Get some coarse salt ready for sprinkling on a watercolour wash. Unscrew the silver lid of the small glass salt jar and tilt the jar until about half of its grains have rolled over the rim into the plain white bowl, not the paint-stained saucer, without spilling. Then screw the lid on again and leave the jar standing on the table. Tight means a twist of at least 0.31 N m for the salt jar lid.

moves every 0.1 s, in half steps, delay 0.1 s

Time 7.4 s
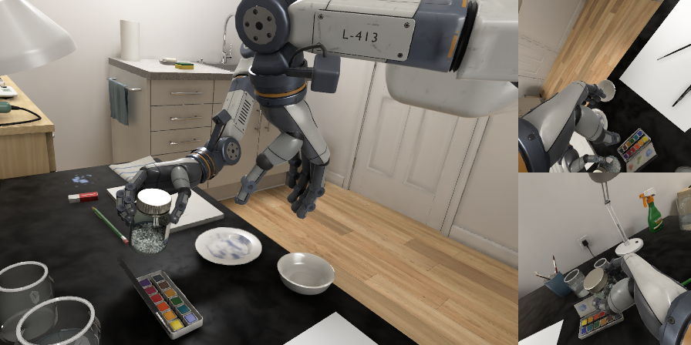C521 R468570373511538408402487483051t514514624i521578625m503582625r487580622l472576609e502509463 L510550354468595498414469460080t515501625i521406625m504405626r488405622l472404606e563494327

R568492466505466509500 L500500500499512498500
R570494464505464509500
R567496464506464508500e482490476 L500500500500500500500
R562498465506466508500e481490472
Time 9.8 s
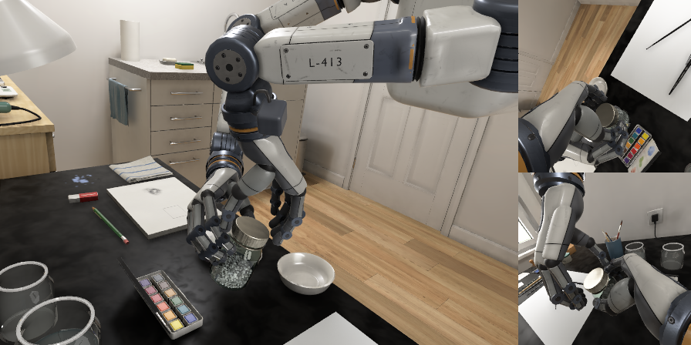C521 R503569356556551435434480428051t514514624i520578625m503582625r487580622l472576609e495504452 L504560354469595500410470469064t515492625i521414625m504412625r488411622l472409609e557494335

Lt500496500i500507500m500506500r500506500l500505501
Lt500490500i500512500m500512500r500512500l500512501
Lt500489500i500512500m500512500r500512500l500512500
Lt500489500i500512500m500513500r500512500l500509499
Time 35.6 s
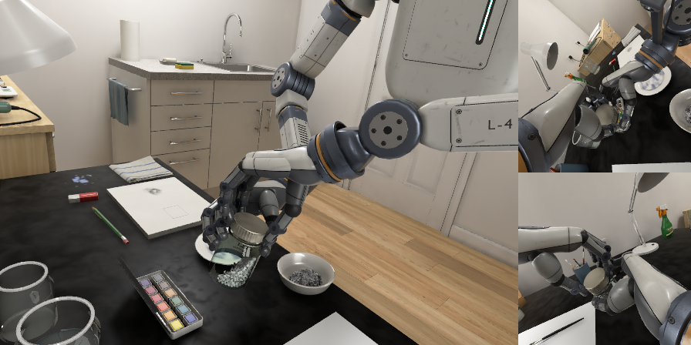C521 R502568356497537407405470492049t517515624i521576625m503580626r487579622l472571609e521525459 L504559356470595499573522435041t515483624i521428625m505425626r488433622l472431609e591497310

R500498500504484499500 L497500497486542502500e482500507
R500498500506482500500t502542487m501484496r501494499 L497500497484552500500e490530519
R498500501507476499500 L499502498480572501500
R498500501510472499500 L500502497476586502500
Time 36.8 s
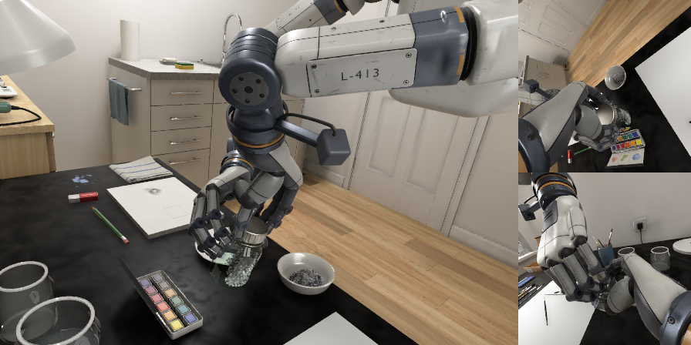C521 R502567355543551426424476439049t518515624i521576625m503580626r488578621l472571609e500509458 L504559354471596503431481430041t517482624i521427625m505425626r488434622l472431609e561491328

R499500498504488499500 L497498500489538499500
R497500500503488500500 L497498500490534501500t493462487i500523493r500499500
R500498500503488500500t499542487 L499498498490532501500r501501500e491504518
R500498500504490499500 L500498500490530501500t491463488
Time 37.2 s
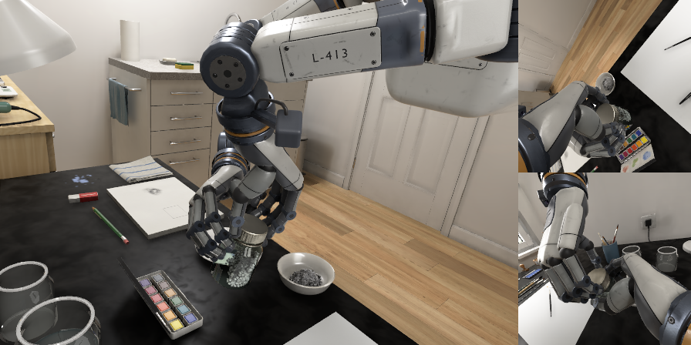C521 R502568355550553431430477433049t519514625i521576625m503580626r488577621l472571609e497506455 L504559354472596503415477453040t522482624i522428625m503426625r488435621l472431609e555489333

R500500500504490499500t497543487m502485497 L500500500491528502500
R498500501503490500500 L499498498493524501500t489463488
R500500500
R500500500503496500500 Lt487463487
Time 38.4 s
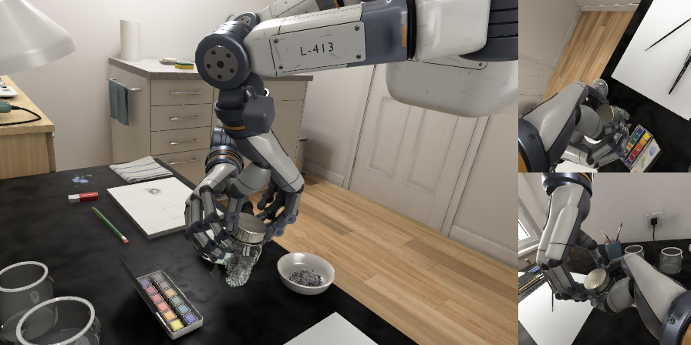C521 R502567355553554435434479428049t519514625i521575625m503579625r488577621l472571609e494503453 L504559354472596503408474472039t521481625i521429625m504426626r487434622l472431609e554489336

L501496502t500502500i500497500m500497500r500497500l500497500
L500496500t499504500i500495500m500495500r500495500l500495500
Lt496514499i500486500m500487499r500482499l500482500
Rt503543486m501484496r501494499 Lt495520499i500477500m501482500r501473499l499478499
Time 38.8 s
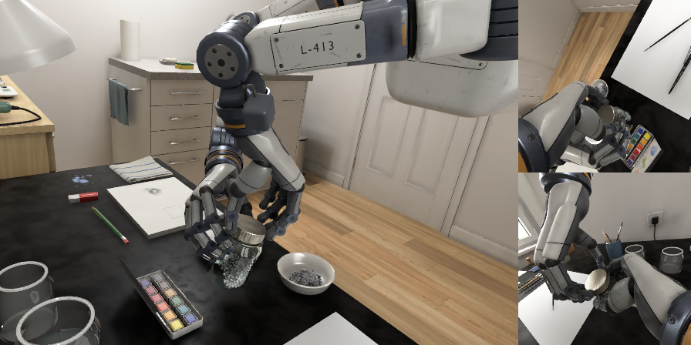C521 R502568355554554436434479427049t513514625i521575625m503581626r488579622l472571609e494503453 L504559354472596503407474473045t522484625i521425625m503422626r487430622l472429609e554489336

Lt495517499i500484500m501484499r500480499l501483498
Lt494515499m501493500r500490499
Rt506543487 Lt494513499r500498500l501496498
Lt495509499m500501500
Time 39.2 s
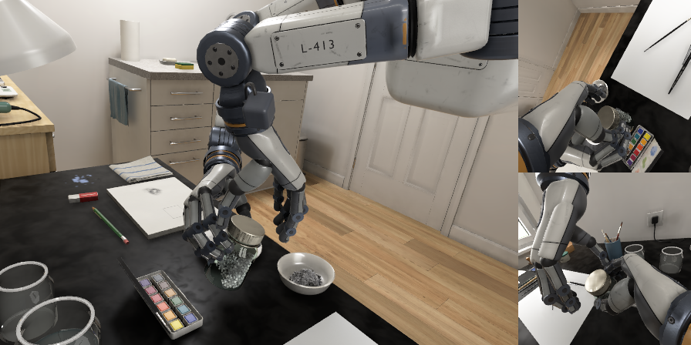C521 R502568356554555436434480427049t511514624i521575625m504581626r488580622l472571609e494503452 L504559354472596503407473473079t518499624i521406625m504404625r488406621l472407608e554489336

Lt496503499m500501500
L501498502t496501499
L506486500t496500500
Rt505543486 L511472501t496499500
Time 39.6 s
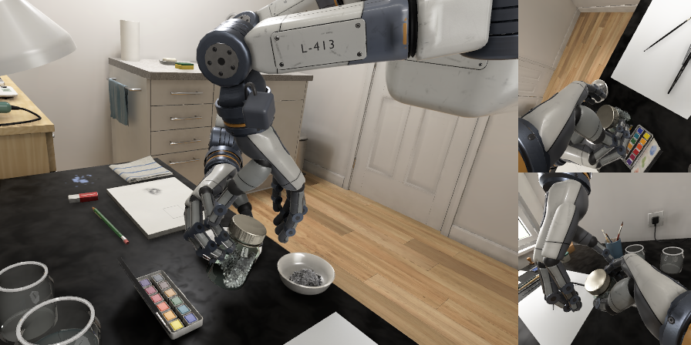C521 R502568355554554436435479427049t513514625i521575626m504580626r488579621l472571609e494503453 L504558354472596503407473473086t515506623i521406625m504405625r488405622l473408608e555488335

L519464497502494499500t498497500
L523462493504484499500t502495501
R488500508499506498500t506543486 L525466489507476499500t503496501
R472500516497516497500 L525474489510470499500
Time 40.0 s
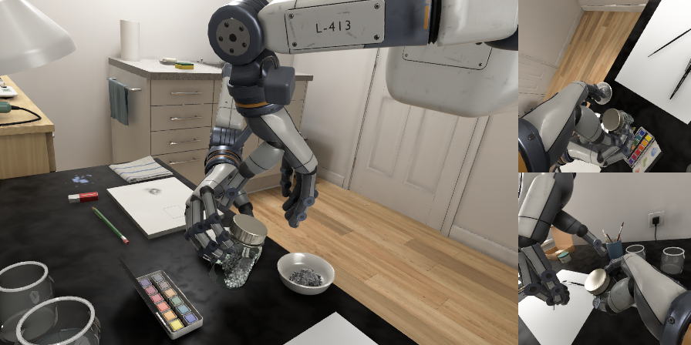C521 R502568355554554436435479427049t514514625i521575626m504580626r488579621l472571609e494503452 L507552353472596503409474468083t512504624i521406625m504405625r488405622l473408608e558486329

R452500527496526495500 L525480489510468499500e536494459
R442500534496532493500 L527484488510468499500t501499500
R436502536495534491500 L528486487510468499500
R433502539494534492500 L531488484510466499500
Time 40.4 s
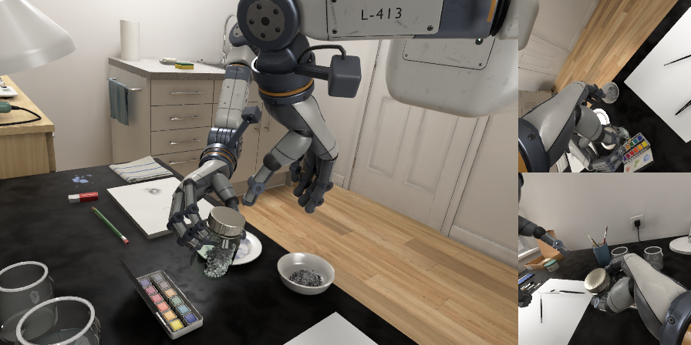C521 R493568360544551426422481440049t517514625i521576626m504580626r488578621l472571609e496504458 L513547351471596502419477447080t514501625i521406625m504405625r488405622l473408608e566485320

R432504537494534492500e510502518 L533492483510466499500
R432504537495536491500e507502515 L534494481510468499500
R435504534495536491500 L536496480510468499500
R436506536494534492500 L537500479510468499500
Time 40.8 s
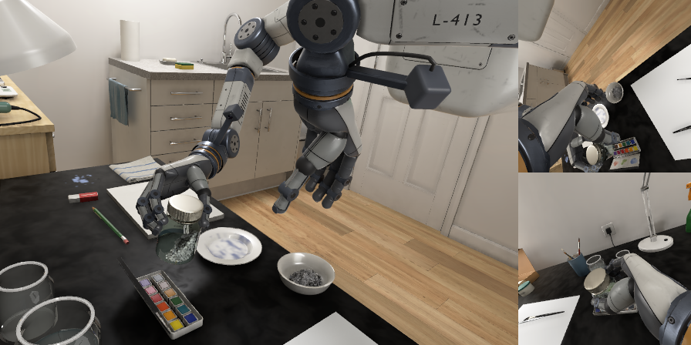C521 R477568368527545415409484463049t517514625i521576626m504580626r488578621l472571609e499505463 L520544347471596502435482426080t515500625i521406625m504405625r488405622l473408608e577486312

R438508535494534492500 L534500481508472501500
R442510531496534493500 L527502485506480500500
R445512528496536493500 L513502491504490499500
R451514526494536492500 L505500496502496499500
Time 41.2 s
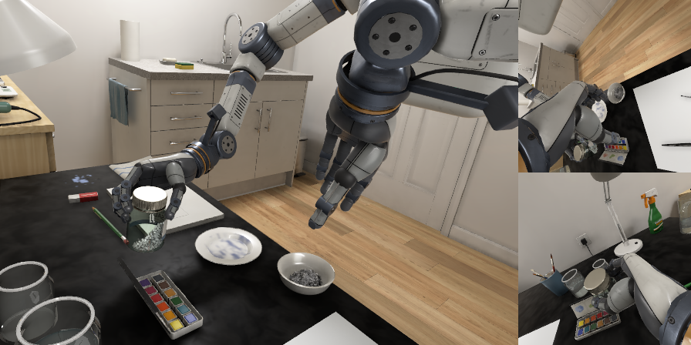C521 R461570376503541409401489492049t517514625i521576626m503580626r488578621l472571609e502509464 L527545343470595502452487413080t515500625i521406625m504405625r488405622l473408608e590488307

R456516522494534492500
R459518519495534491500
R466520516495536491500
R475524514496534493500
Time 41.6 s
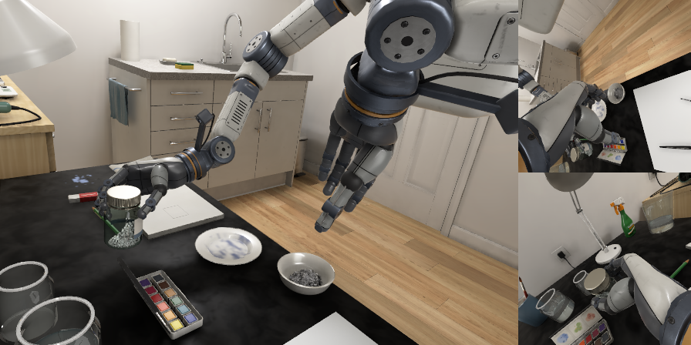C521 R452574380484538409401495515049t517514625i521576626m503580626r488578621l472571609e504512462 L527544343470595502453487413080t515500625i521406625m504405625r488405622l473408608e590488307

R481530511498524494500
R485532507497514497500e507518468
R491522502e501510476
Rt502542486i499477494
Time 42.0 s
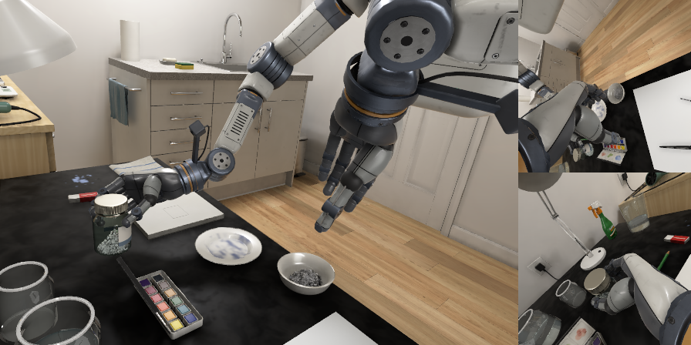C521 R447580383469537412406500533049t517514625i521576626m503580626r488578621l472571609e507517457 L527544343470595502453487413080t515500625i521406625m504405625r488405622l473408608e590488307

hold
hold
R498510501503500500500
R498520501507500499500
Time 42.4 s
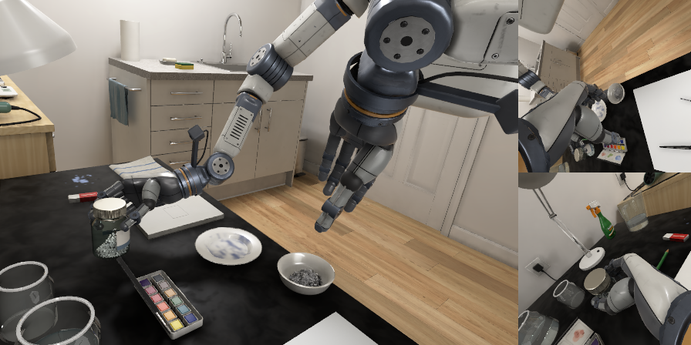C521 R446581383469536412406500533049t517514625i521576626m503580626r488578621l472571609e507517455 L527544343470595502453487413080t515500625i521406625m504405625r488405622l473408608e590488307

R500522500
R500518500503500500500
R500512500
R500508500
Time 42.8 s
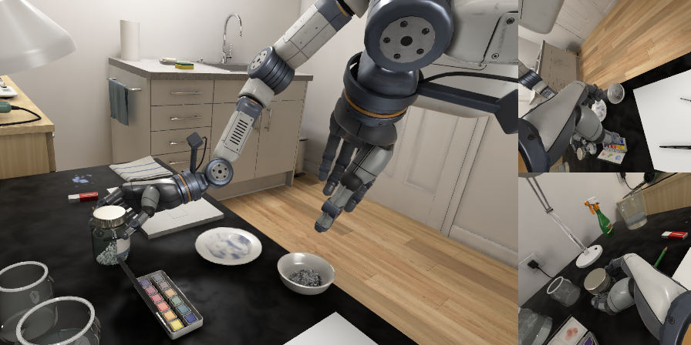C521 R446586383469540414406499533049t517515625i521576626m503580626r488578621l472571609e508519452 L527544343470595502453487413080t515500625i521406625m504405625r488405622l473408608e590488307

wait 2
Rt500533492i499482496m501488498r500496500
Rt500511498i500494499m500496499r500499500
Rt500499500i500501500m500501500r500501500l500501500
R500500500t500497500i500503500m500503500r500503500l500504500
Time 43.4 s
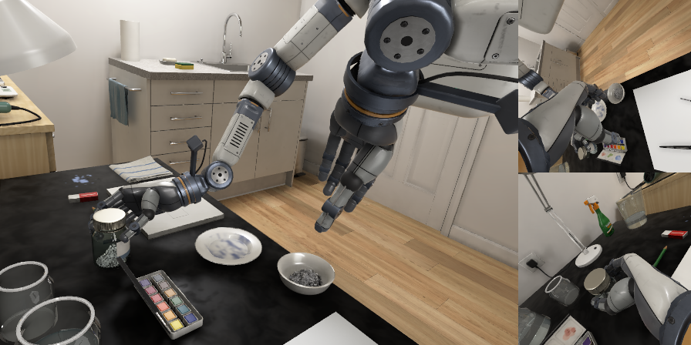C521 R446586383469540414406499533050t517513624i521576626m503581626r488579622l472571609e508520452 L527544343470595502453487413080t515500625i521406625m504405625r488405622l473408608e590488307

Rt500496500i500505500m500505500r500505500l500506500
Rt499485499i500516499m500516499r500516500l500521498
Ri500516499m500514499r500514500l500520498
Rt499492500i500510500m501506500r500508500
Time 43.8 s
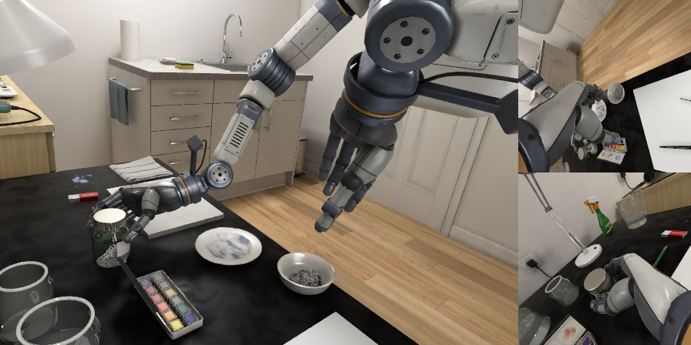C521 R446587383469540414406499533064t517507625i521584626m503588626r488586622l472580610e508520452 L527545343470595502453487413080t515500625i521406625m504405625r488405622l473408608e590488307

Rt499500500m501499500
hold
hold
hold
R500498500
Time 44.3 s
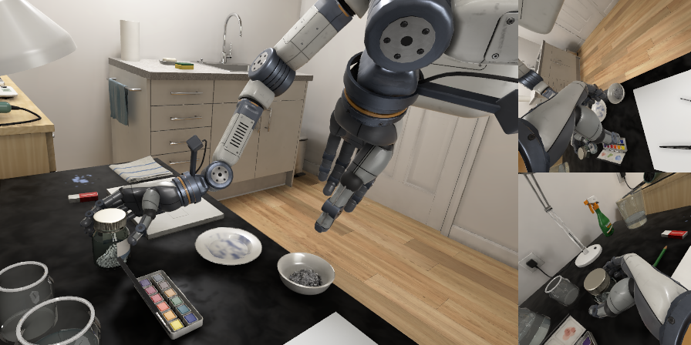C521 R446587383469540414406499533079t515500624i521594626m504594625r488594622l472595607e508520452 L527544343470595502453487413080t515500625i521406625m504405625r488405622l473408608e590488307

hold
R503498503
R506488516
R510472531
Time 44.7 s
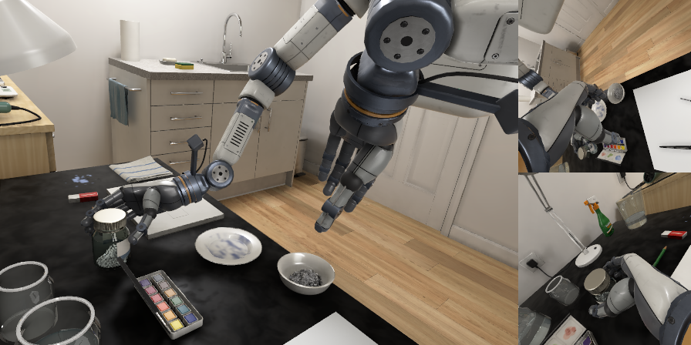C521 R447586384469540414406499533079t515500624i521594626m504594625r488594622l472595607e508519452 L527545343470595502453487413080t515500625i521406625m504405625r488405622l473408608e590488307

R517454548
R523442561
R526434570500500500500
R526436567
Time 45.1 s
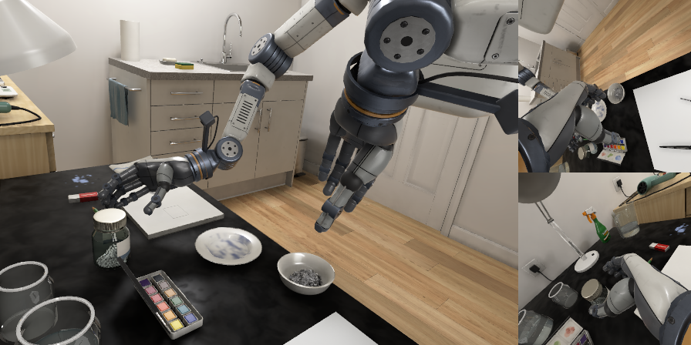C521 R451573397468540414406499534079t515500624i521594626m504594625r488594622l472595607e507509472 L527544343470595502453487413080t515500625i521406625m504405625r488405622l473408608e590488307

R521446558
R515460545
R509478526
R504494507
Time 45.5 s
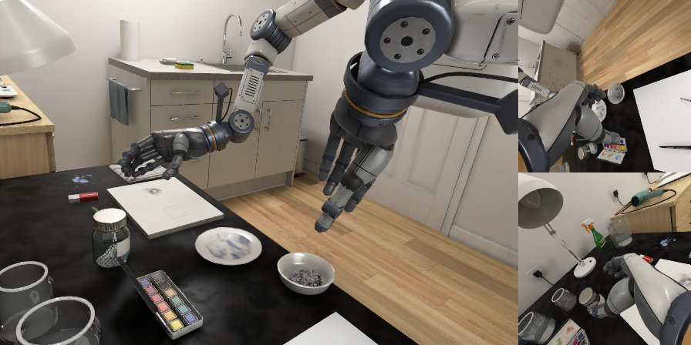C521 R455564407469540414406499534079t515500624i521594626m504594625r488594622l472595607e507498481 L527544343470595502453487413080t515500625i521406625m504405625r488405622l473408608e590488307

hold
hold
hold
hold
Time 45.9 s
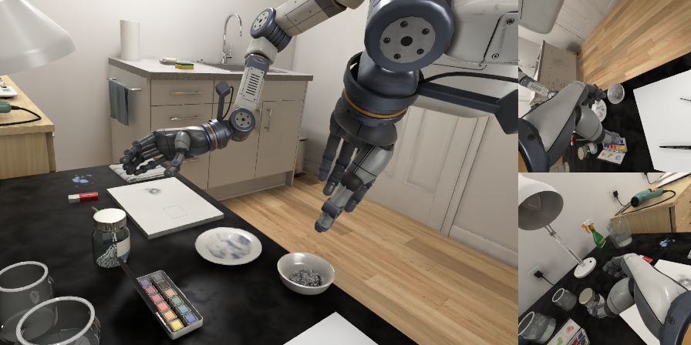C521 R455564407469540414406499534079t515500624i521594626m504594625r488594622l472595607e507498481 L527544343470595502453487413080t515500625i521406625m504405625r488405622l473408608e590488307

hold
hold
hold
hold
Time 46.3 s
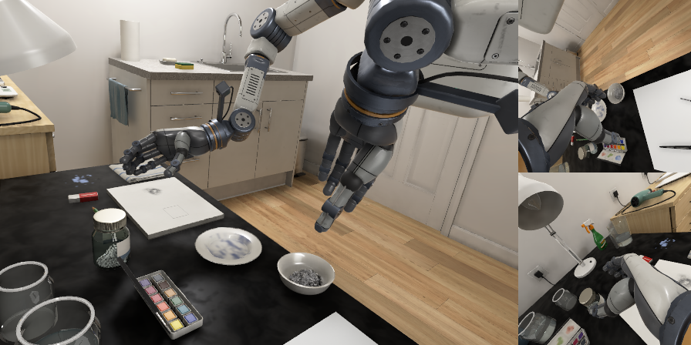C521 R455564407469540414406499534079t515500624i521594626m504594625r488594622l472595607e507498481 L527544343470595502453487413080t515500625i521406625m504405625r488405622l473408608e590488307

done
